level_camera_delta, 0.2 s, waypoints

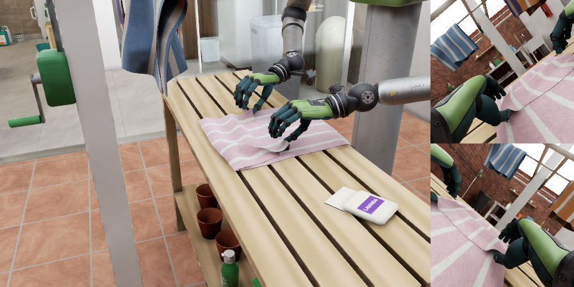R 81 458 1129, -49 79 -37, -63 -61 -47, 31, tips 15 24 125, 21 70 125, 4 70 126, -12 71 122, -28 72 109. L 146 456 927, -61 79 -6, 79 61 9, 32, tips 15 -23 124, 21 -70 125, 4 -70 125, -12 -71 121, -27 -73 109. Camera 1217, -2 45 89, 100 5 0

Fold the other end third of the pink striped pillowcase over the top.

R528496511498500502499t500500500i500500500m500501500r500500500l500499500 L527496504499500503501t500500500i501499500m500500500r500501500l500500500
